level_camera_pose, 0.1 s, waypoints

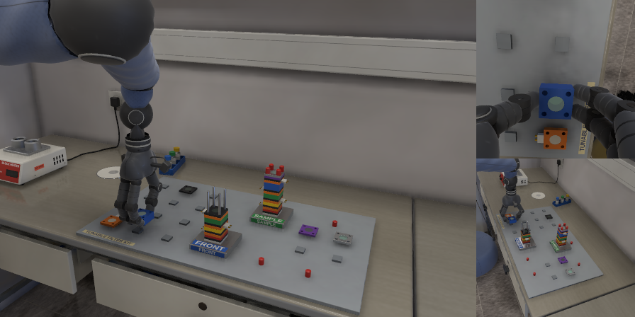R -236 487 903, -1 100 0, -39 0 -92, 40, tips 0 -31 176, 15 31 178, -15 31 178. Base. Camera 552, 1 34 94, 100 -2 0
R441622476499600500461500408040t500500500i500500500m500500500 B500500500

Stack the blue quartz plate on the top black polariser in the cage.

R445615475499600499461499408025t500507499i500494499m500494499
